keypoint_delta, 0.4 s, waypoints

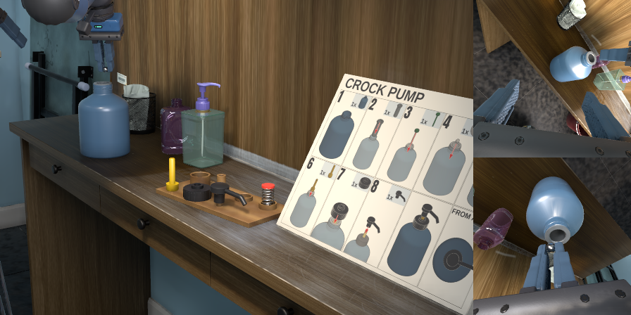R -305 266 1757, 3 95 31, -100 1 6, 11. L -520 219 1678, 49 76 42, 87 -39 -30, 94. Base. Camera 483, 0 27 96, 100 -1 0

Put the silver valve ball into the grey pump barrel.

R491510510492500502502500501 L500500500 B500500500
